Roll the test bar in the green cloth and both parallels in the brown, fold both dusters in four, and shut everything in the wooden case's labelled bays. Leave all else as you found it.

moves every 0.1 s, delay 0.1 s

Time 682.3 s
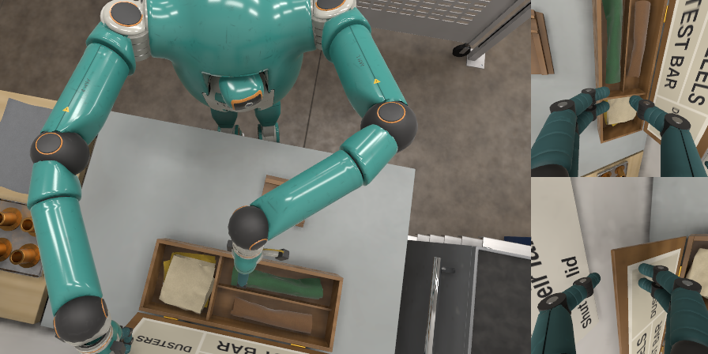C581 R413671176487576437515564575053t500464646i512534646m488535647e397637283 L484679227493593463483462409027t500522645i512479647m488478647e548624292

hold
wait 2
R500502500
R500503501501500500500
R500505501502500499500
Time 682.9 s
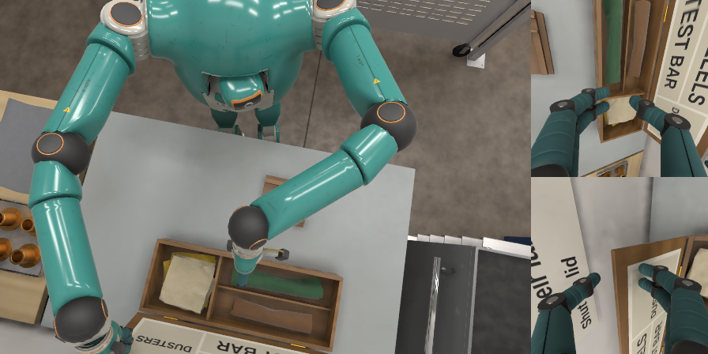C581 R413671175487577437515564575053t500464646i512534646m488535647e397637283 L483679227493593463483462409027t500522645i512479647m488478647e548624292

R500505501
R500506501501500500500
R500505501501500500500
R501505501502500500500
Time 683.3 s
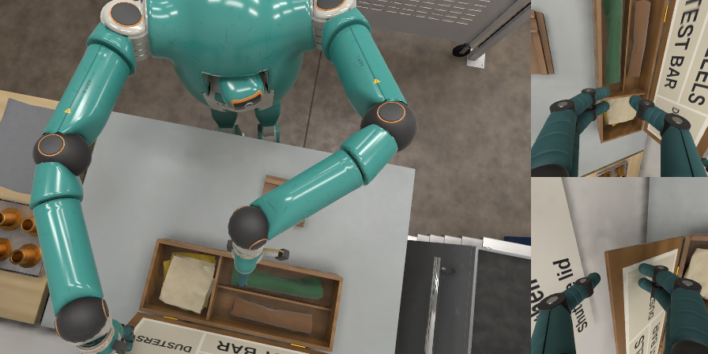C581 R413673176488578438515563576053t500464646i512534646m488535647e397638283 L483679227493593463483462409027t500522645i512479647m488478647e548624292

R500505501
R500506501501501500500
R499505500501501499500
R500503500
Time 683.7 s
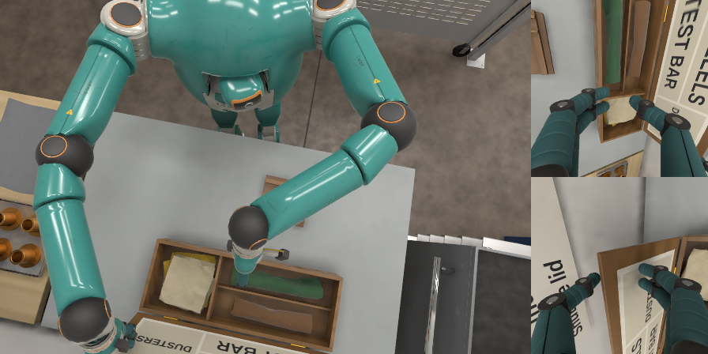C581 R413676177488579440516561578053t500464646i512534646m488535647e398639283 L483679227493593463483462409027t500522645i512479647m488478647e548624292

R500502500501500500500
hold
hold
hold
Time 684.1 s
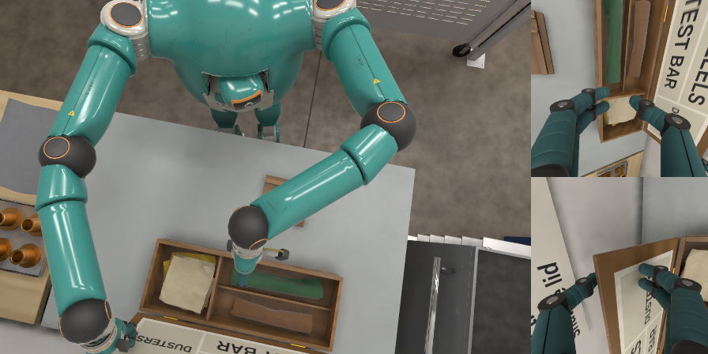C581 R413677176488580441516560578053t500464646i512534646m488535647e399640282 L483679227493593463483462409027t500522645i512479647m488478647e548624292

R501499502500499500500t500504500i500496500m500496500
R502499503t500504499i500498500m500497500
R501498505501500500500t500503500i500497500m500497500
R501498506502500500500t500503500i500498500m500498500e497494502
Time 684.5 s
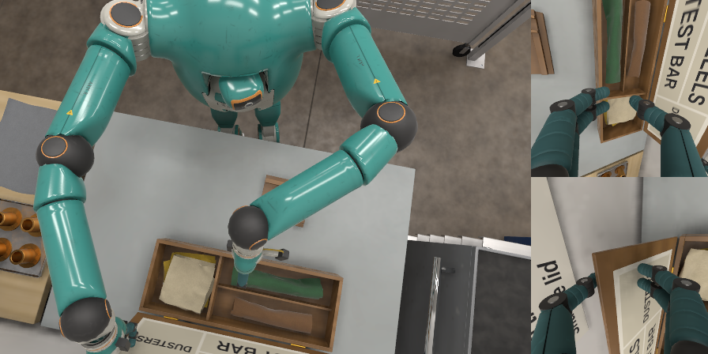C581 R413677177488580441515560579050t500466646i512533646m488533647e398639283 L483679227493593463483462409027t500522645i512479647m488478647e548624292

R501497507502500499500t500506499i500495499m500495499
R501498508502500499500t500510498i500494499m500493499
R502498508502500500500t500501500i500500501m500501500
R502498508502500500500t500497501i500502501m500503501
